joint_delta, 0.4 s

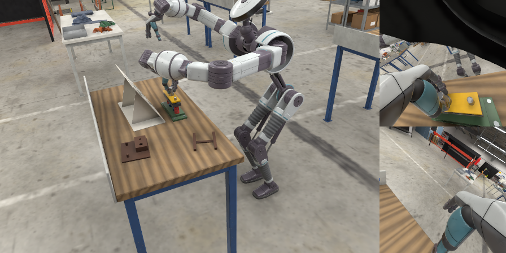R joints 170 75 -115 116 -106 115 -81, 592 -517 333, 1 1 -100, 31 -95 -1, 119, tips 21 -14 152, 30 130 154, 6 130 155. L joints 125 27 -90 87 131 -93 -92, 661 2 146, 0 -1 -100, 89 45 -1, 13, tips 26 -42 153, 34 -76 154, 9 -75 154. Torso joints 393. Base. Camera 1108 1621 894, -27 -81 -52, -93 36 -8

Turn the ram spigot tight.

R500501500501500500500500t500500500i500500500m500500500 L502504499507499513529487t498497499i500501500m500501500 B500500500
